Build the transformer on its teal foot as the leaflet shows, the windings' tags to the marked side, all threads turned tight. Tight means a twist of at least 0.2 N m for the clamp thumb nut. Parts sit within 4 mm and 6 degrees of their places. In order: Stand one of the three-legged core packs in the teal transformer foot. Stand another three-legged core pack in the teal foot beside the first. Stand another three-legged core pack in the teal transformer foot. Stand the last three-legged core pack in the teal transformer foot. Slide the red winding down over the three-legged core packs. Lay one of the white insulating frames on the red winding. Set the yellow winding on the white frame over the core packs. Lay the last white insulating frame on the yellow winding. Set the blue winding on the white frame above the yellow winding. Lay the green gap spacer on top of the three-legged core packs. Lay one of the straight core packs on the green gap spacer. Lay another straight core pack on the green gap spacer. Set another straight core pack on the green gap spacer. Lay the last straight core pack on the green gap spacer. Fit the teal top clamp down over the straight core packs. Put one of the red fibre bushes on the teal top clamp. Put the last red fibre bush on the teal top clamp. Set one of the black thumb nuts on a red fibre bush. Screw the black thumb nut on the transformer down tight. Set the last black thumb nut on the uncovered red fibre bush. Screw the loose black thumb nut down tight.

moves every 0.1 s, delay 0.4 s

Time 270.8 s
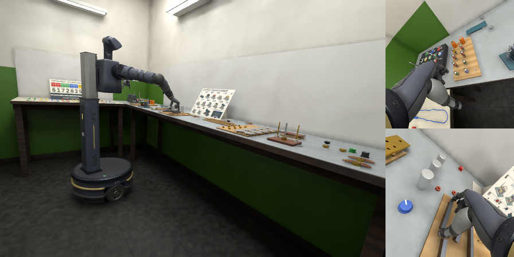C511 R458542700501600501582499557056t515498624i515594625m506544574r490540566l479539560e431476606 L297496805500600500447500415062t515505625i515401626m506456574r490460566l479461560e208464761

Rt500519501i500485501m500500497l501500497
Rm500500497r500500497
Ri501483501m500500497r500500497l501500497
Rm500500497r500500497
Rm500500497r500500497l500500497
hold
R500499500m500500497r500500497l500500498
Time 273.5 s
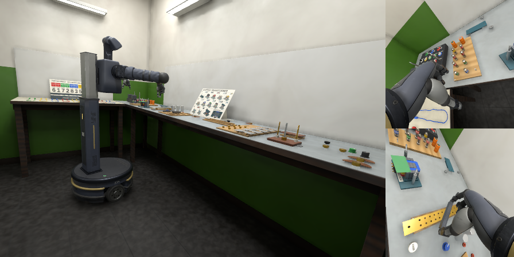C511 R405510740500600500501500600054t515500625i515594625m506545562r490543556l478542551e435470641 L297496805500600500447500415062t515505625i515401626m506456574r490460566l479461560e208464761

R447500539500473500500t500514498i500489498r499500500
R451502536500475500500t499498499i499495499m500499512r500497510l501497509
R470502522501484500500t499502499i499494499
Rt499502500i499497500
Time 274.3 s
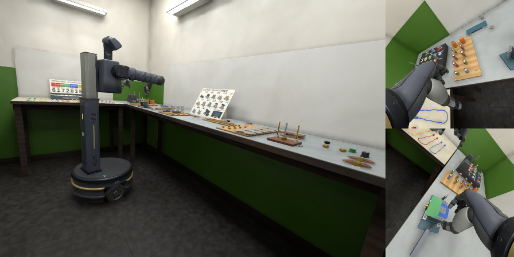C511 R368511767499600501439499580021t515521624i515570625m506544574r490540566l479539560e420473679 L297497805500600500447500415062t515505625i515401626m506456574r490460566l479461560e208464761

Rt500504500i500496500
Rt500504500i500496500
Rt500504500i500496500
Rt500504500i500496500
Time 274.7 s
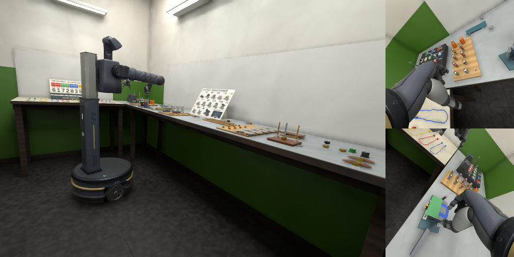C511 R368511767499600500439499579015t515525624i515566625m506543574r490540566l479539560e420473679 L297496805500600500447500415062t515505625i515401626m506456574r490460566l479461560e208464761

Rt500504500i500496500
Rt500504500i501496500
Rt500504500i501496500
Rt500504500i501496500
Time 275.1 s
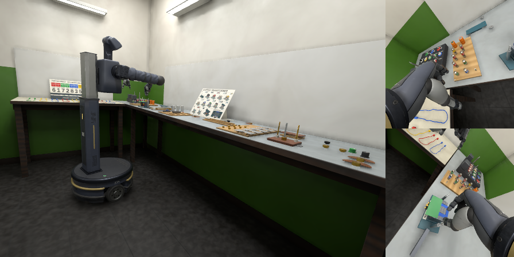C511 R368510767499600501439499580007t515530624i516561625m506543574r490540566l479539560e420473679 L297496805500600500447500415062t515505625i515401626m506456574r490460566l479461560e208464761

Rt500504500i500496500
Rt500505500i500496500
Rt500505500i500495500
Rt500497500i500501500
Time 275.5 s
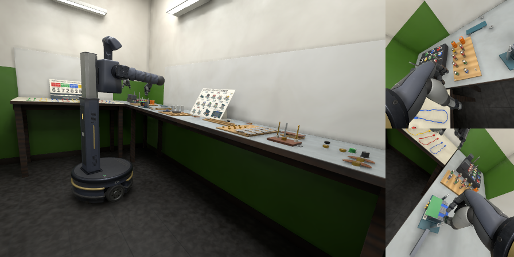C511 R368510767499600501439499580001t515534624i516557625m506543574r490540566l479539560e420473679 L297496805500600500447500415062t515505625i515401626m506456574r490460566l479461560e208464761

R495500499500499500500t500487500i499515500
R489501499500497500500t500479500i499523499
R478505498500494500500t500475500i499529499
R469510497501491500500t499473500i499529499
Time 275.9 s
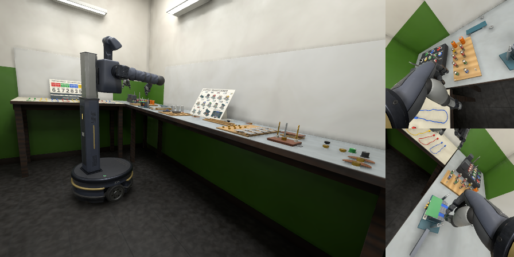C511 R368511767499600500439499580000t515538624i516553626m506543574r490540566l479539560e420473679 L297496805500600500447500415062t515505625i515401626m506456574r490460566l479461560e208464761

R470520497501492500500t500474500i500526500
R478528498500494500500
R488526499i500507499
R497519500
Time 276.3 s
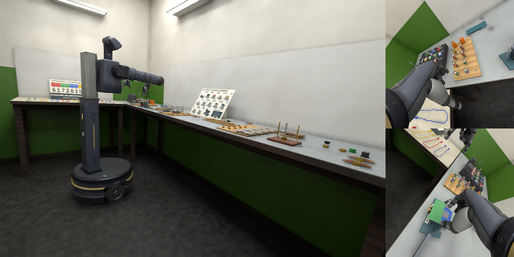C511 R359513767499600501433499574038t515511625i515584626m506543574r490540566l479539560e418475682 L297496805500600500447500415062t515505625i515401626m506456574r490460566l479461560e208464761

R500510500
hold
R500500500
hold
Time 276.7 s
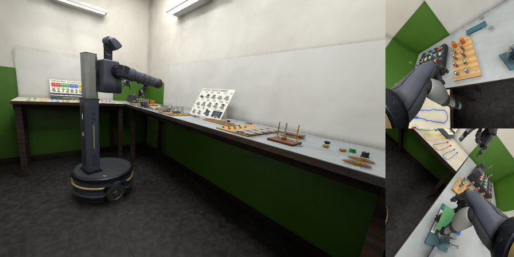C511 R353523766499600501429499570062t515493625i515597626m506543574r490540566l479539560e415481684 L297496805500600500447500415062t515505625i515401626m506456574r490460566l479461560e208464761

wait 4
R500506499
R500513499500499500500
R499516499e499504500
R499514500e499504500
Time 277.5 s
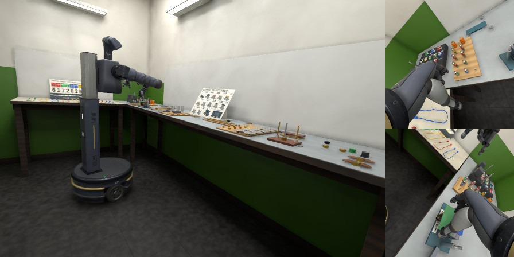C511 R353524766499600501429499571061t515493625i515596627m506543574r490540566l479539560e415481684 L297496805500600500447500415062t515505625i515401626m506456574r490460566l479461560e208464761

R500508500
R500503500
hold
Rt500503500i500502499
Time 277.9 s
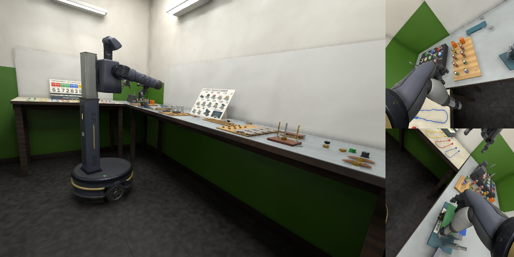C511 R353529766499600501428499570061t515493625i515596627m506543574r490540566l479539560e415484684 L297496805500600500447500415062t515505625i515401626m506456574r490460566l479461560e208464761

hold
Rt500503500i500502499
Rt500503499
hold
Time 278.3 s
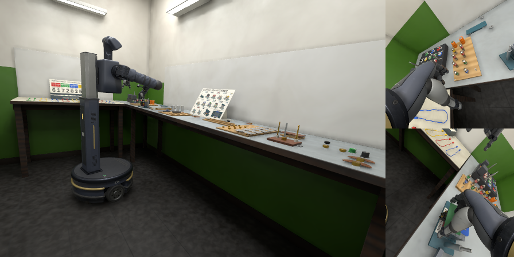C511 R353530766499600501429499570061t515494625i515596627m506543574r490540566l479539560e414484684 L297496805500600500447500415062t515505625i515401626m506456574r490460566l479461560e208464761

hold
Rt500503501i500505499
Rt500508501i500499500m500500498r500500499l500501498
Rt500499500i500503498m500500499r499500500l500501500
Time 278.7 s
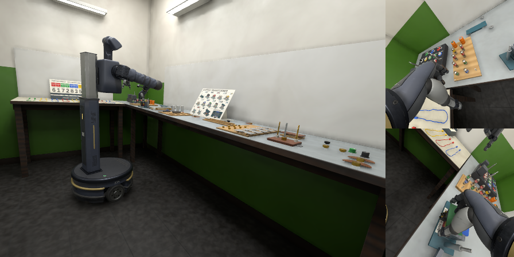C511 R353530766499600501428499570055t515498625i515593627m506543574r490540566l479539560e414484684 L297496805500600500447500415062t515505625i515401626m506456574r490460566l479461560e208464761

Rm500500501
Rt500496500i500503499m500500501r500500501l500500501
Rt500498500i500500499
Ri500498500
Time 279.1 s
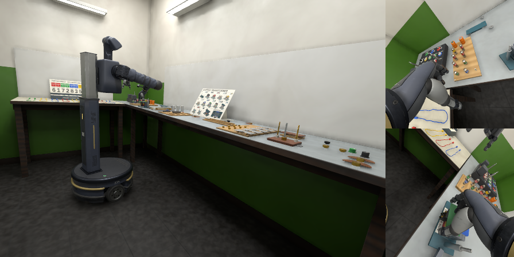C511 R353530766499600501428499570051t516503625i515594627m506543573r490540565l479539559e414484684 L297496805500600500447500415062t515505625i515401626m506456574r490460566l479461560e208464761

hold
hold
Rt500496500i500504500
Rt500493500i500507500
hold
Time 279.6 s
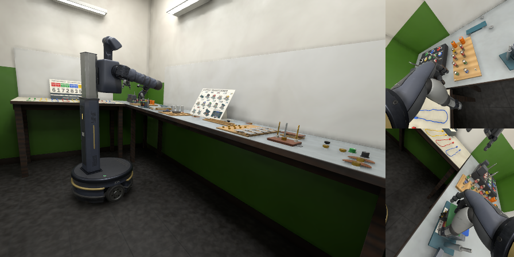C511 R353530766499600501428499570057t515498625i515596625m506543574r490540566l479539560e414484684 L297496805500600500447500415062t515505625i515401626m506456574r490460566l479461560e208464761

hold
Rt500499500
R502500501500497500500
R504500503500494500500
R505500504500493500500
R505500503500494500500
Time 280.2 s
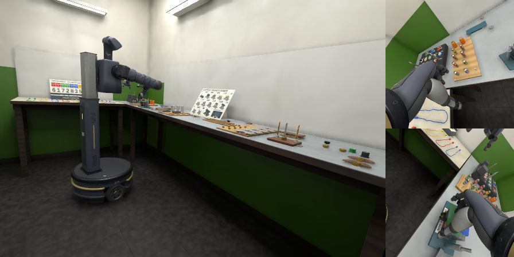C511 R353530766499600501428499570066t515491624i515602625m506543574r490540566l479539560e414484684 L297496805500600500447500415062t515505625i515401626m506456574r490460566l479461560e208464761

hold
R501500500500499500500
hold
Rt500505500i500495500
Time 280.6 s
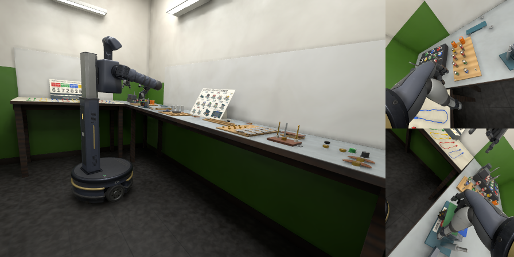C511 R355530768499600501423499563066t515491624i515602625m506543574r490540566l479539560e413485684 L297496805500600500447500415062t515505625i515401626m506456574r490460566l479461560e208464761

hold
Ri500495500
hold
hold
Rt500498499i500499500
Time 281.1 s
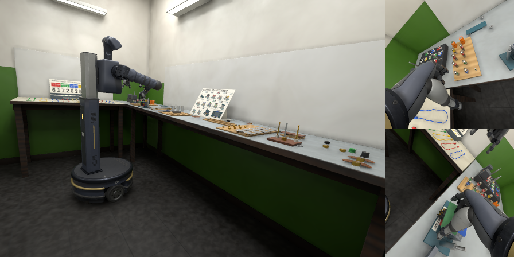C511 R355530768499600501422499562063t515493624i515598625m506543574r490540566l479539560e413485685 L297496805500600500447500415062t515505625i515401626m506456574r490460566l479461560e208464761

Rt500501500i500494501m500500499r500500499l500500499
Rt500508501i500489501m500500497r500500497l500500497
Rt500513502i500486501l501500497
Ri501486500m500500497r500500497
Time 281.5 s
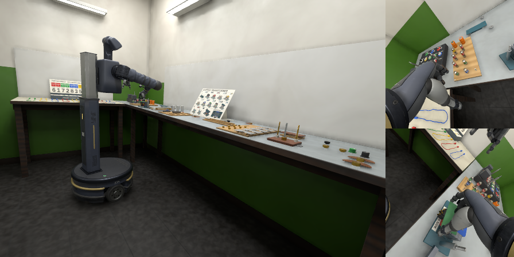C511 R355530768499600501422499562058t515497625i515595625m506543574r490540566l479539560e413485685 L297496805500600500447500415062t515505625i515401626m506456574r490460566l479461560e208464761

Rm500500497r500500497l501501498
Rm500500497l501500498
Rt500510501i500490500m500500497r500500497l500500498
Rt500507501i500493500m500500497r500500497l500500498
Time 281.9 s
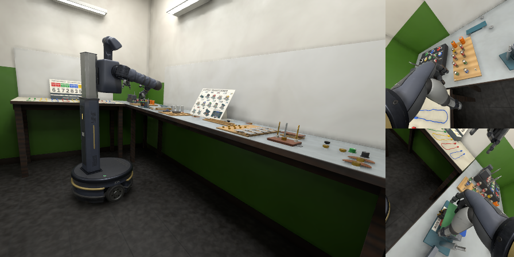C511 R355530768499600501422499563055t515497625i515591626m506544571r490540563l479539557e413485685 L297496805500600500447500415062t515505625i515401626m506456574r490460566l479461560e208464761

Rt500505501i500496500m500500497l500500498
Rt500503501i500497501m500501498r500501498l500501498
Rt500502501i500498501m500501500r500502500l500501500
R501500500i500498500m500500502r500501501l500500501
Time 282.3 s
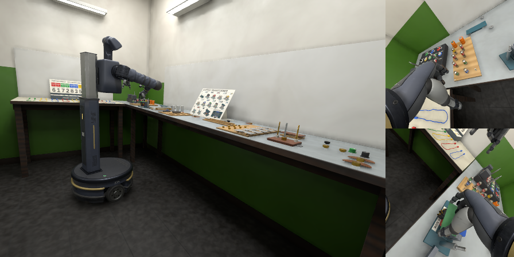C511 R355530768499600501422499563056t515496625i515590625m506544568r490540560l479540555e413485685 L297496805500600500447500415062t515505625i515401626m506456574r490460566l479461560e208464761

Rt500507501i500494500l500500502
Rt500512501i500490500m500499500r499500500l500500501
Rt500514502i500488501m500500498r499501498l500501499
Rt500512501m500500497l500501498
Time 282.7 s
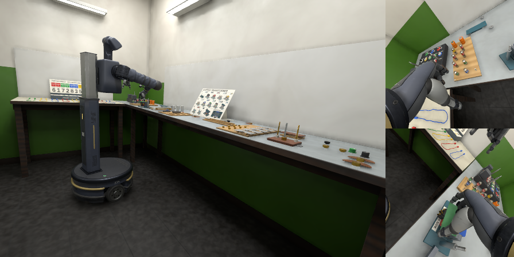C511 R355530768499600501422499563058t515495625i515592626m506544566r490541559l479541553e413485685 L297496805500600500447500415062t515505625i515401626m506456574r490460566l479461560e208464761

Rt500506501i500492501r500501498
R500497500t500508501i501490501m500501498l501500498
R501494500t500512501i501487500r500501499
R502493503499502501500t500513501r500501499l500500499
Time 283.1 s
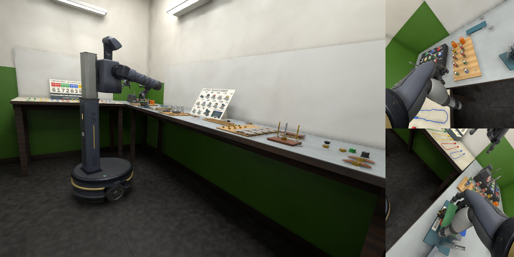C511 R355530768499600501422499563056t515497625i515591626m506544565r490542558l478541553e413485685 L297496805500600500447500415062t515505625i515401626m506456574r490460566l479461560e208464761

R504495506497504502500i501487500
R507497510496505504500t500510501i500490500m500500499
R509499512496506505500t500507501i500493500
R508500510496506504500t500505501i500495500m500500501
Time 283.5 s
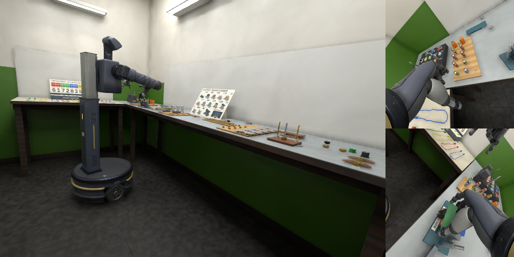C511 R356529768499600500423499563056t515496625i515590626m506545564r490543557l478541551e413484685 L297496805500600500447500415062t515505625i515401626m506456574r490460566l479461560e208464761

R505499507497505502500t500504501i500497501m500500502r500499501l501500501
Rt500503501m500499503r500499502l501499502
R501500501t500502500i500498500m500499504r500499503l501499503
R501500500500500500500t500504501i501496500m500499504r500499504l501499503
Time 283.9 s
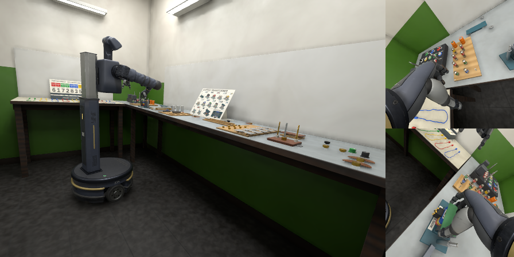C511 R358528772493600495428498569057t515496624i515591625m506545563r490543556l478541551e411484687 L297496805500600500447500415062t515505625i515401626m506456574r490460566l479461560e208464761

Rt500509501i501491500m500500502r500499502
Rt500510502m500501498r500500499l500500499
Rt500507501i500493501m500500497r500501497
Rt500505501i500496501m500500498l500501498
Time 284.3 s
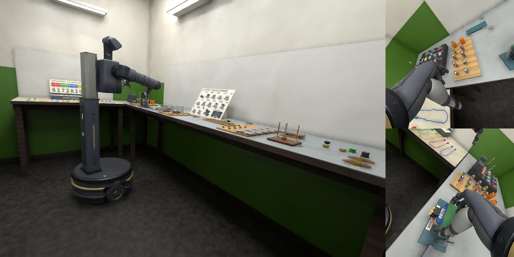C511 R359528773492599494430499571057t515495624i515591625m506544567r490542559l479540554e411484687 L297496805500600500447500415062t515505625i515401626m506456574r490460566l479461560e208464761

Rt500503500i500497500r500501500
Rt500504500i500495500m500500502r500500501l500500501
Rt500509501i500491500m500500501
Rt500507502i500493501m500500499r500500499l501500500
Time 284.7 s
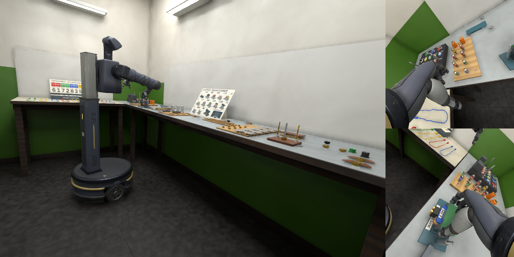C511 R359528773491599493430499571056t515496625i515591625m506544566r490542559l478540553e411484687 L297496805500600500447500415062t515505625i515401626m506456574r490460566l479461560e208464761

R499501499502500499500t500505501i500496501m500500499r500500499
R499502499504499498500t500503501i500497501r499500500
R499503499506499496500t501505501i501495501m500500502r500499501l500500501
R499504499507499496500t501510501i501490500m500500501r500500501
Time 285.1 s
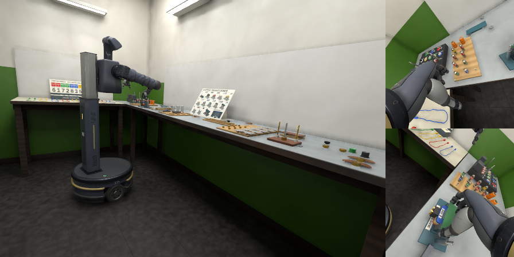C511 R359528773491599493430499571056t515496624i515591625m506544567r490542559l478540554e411484687 L297496805500600500447500415062t515505625i515401626m506456574r490460566l479461560e208464761

R499504499504500497500t501514501i501487500m500500499r500500499l500500499
R500504499t500510501i500490500
Rt500503501i500497501m500500499r500500499l500500499e501498499
R500502500t500498500i500501500m500500501r500500501l500500501
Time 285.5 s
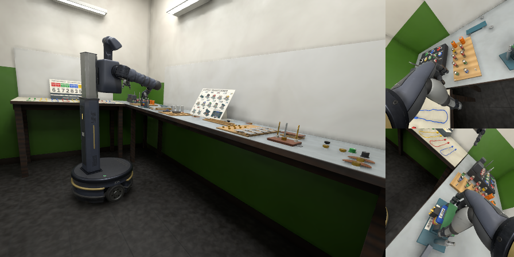C511 R359529773496600501429497570056t515496625i515591626m506544567r490542559l479541554e413485685 L297496805500600500447500415062t515505625i515401626m506456574r490460566l479461560e208464761

Rt500497500i500503500
Rt500497499i500504500
Rt500498500
Ri500505500m500500503r500500502l500500502
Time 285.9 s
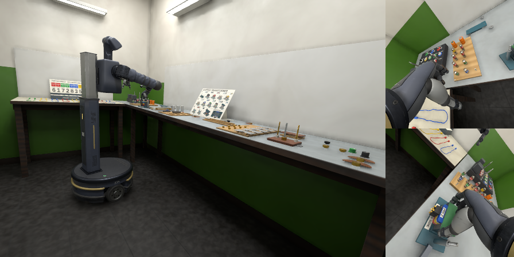C511 R359530773498600502429497570057t515496625i515591626m506544565r490542558l478541553e413484685 L297496805500600500447500415062t515505625i515401626m506456574r490460566l479461560e208464761

Rt500501500i500504500m500500505r500499504
Ri500504500m500500506r500499505
Rr500498503l500500502
Rt499499500m500500503r500500502
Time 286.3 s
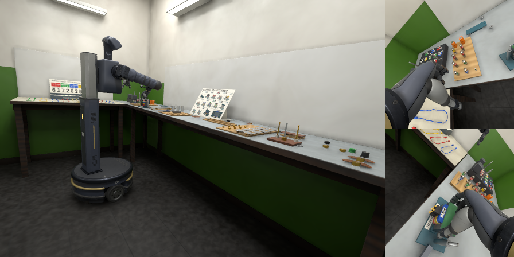C511 R359530773498600502429497570064t515492624i515598626m506544568r490542560l478541555e413485685 L297496805500600500447500415062t515505625i515401626m506456574r490460566l479461560e208464761

Rr500500502
Rl501498503
R500498500
R500493500l501499502
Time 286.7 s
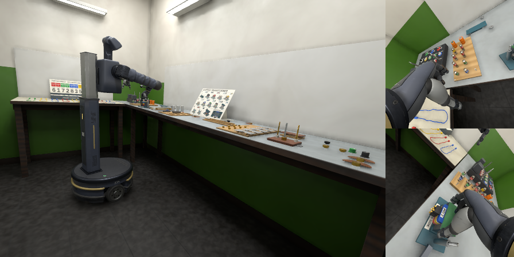C511 R359530773497600502429497570063t515493624i515599626m506544573r490540564l478541557e413485685 L297496805500600500447500415062t515505625i515401626m506456574r490460566l479461560e208464761

R500485500
R500475499
R501468499500501500500
R503463496500508501500e508477497
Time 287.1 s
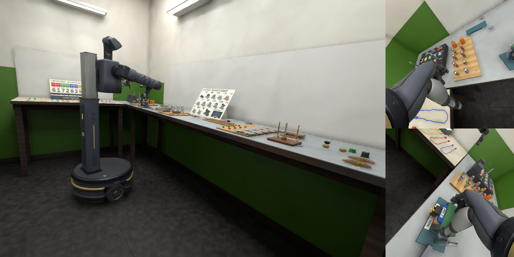C511 R359529773497600502429497570064t515492624i515599626m506544574r490540566l479539560e413484685 L297496805500600500447500415062t515505625i515401626m506456574r490460566l479461560e208464761

R506463493499515501500t500503500i500499500
R511473489498524501500t500511500i500491500
R513485487498530501500t500511500i500492499
R514494486498533502500t500510500
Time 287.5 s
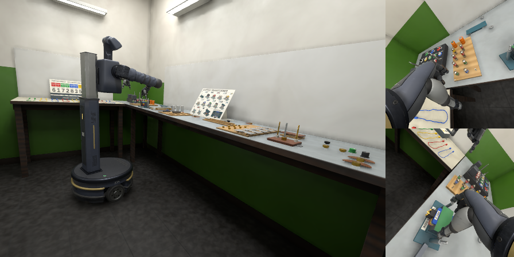C511 R359516773497600502432496574064t515493624i515599626m506544574r490540566l479539560e415477685 L297496805500600500447500415062t515505625i515401626m506456574r490460566l479461560e208464761

R514499486498533502500t500510500i500494499
R514500486498533502500t500510500i500488500
R514500486499534503500t500510500i500488500
R514500486499534503500t500509500i500488500e505494493
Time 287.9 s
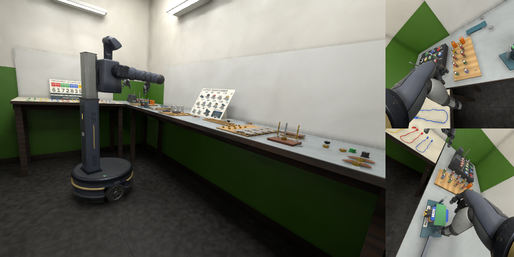C511 R365509766496600501473498596046t515505625i515589625m506544574r490540566l479539560e421470679 L297496805500600500447500415062t515505625i515401626m506456574r490460566l479461560e208464761

R514500485499534503500t500508500i500495500e503493496
R513499485499533503500t500501500i500496500
R513501486499533503500t500503500
R514504486500534502500t500502499i500495499
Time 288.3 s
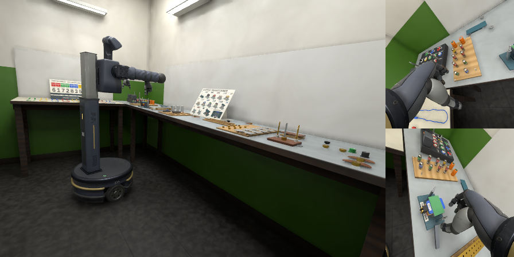C511 R371508760493600503522499597027t515517625i515575625m506544574r490540566l479539560e423468675 L297496805500600500447500415062t515505625i515401626m506456574r490460566l479461560e208464761

R513510486500533502500i500499500
R511523487500528502500t500501500e496512505
R508537490500522502500e497518503
R505546494500513501500e497524501
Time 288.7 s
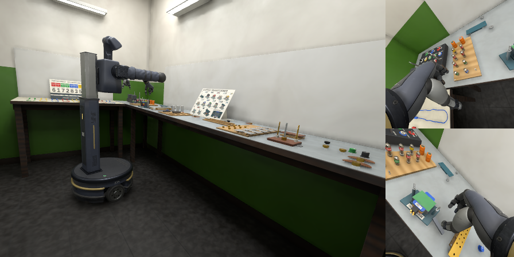C511 R376509755491599507561500579023t515520625i515572625m506544574r490540566l479539560e423467675 L297496805500600500447500415062t515505625i515401626m506456574r490460566l479461560e208464761

R502547498500506500500e497524500
R500537500
R500523500
R500511499
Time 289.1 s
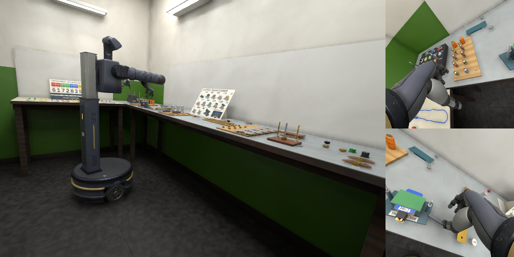C511 R380523751491599510583502555022t515521625i515572625m506544574r490540566l479539560e422475676 L297496805500600500447500415062t515505625i515401626m506456574r490460566l479461560e208464761

hold
hold
hold
hold
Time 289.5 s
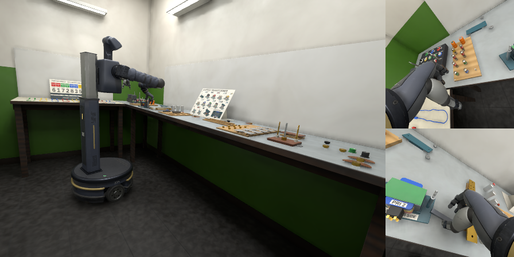C511 R380534751492599510584502554022t515521625i515572625m506544574r490540566l479539560e421480676 L297496805500600500447500415062t515505625i515401626m506456574r490460566l479461560e208464761

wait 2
R499505501
R499511501
R499516501
R500516501
R500515500
R500511500
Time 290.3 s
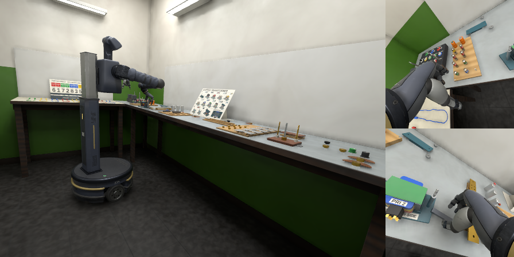C511 R380537751491599510584502554022t515521625i515572625m506544574r490540566l479539560e421482676 L297496805500600500447500415062t515505625i515401626m506456574r490460566l479461560e208464761

R500506500
R500502499499500500500
hold
Rt500505500i500496500
